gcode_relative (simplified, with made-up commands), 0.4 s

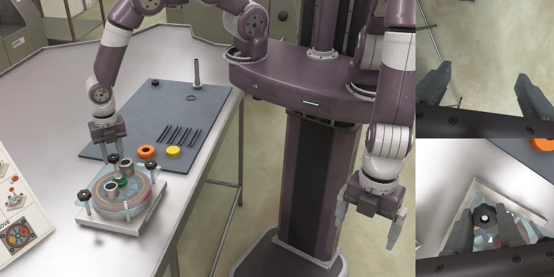R 435 -403 909, 0 0 -100, -88 48 0, 35. L 377 311 993, 0 0 -100, 0 100 0, 94. Base. Camera 1026 430 1630, -64 -52 -56, -61 79 -3

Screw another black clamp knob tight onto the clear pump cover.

T1 G91 G1 X0.1 Y-0.1 Z-0.3 A-0.1 B0.0 C-45.8 S0.0
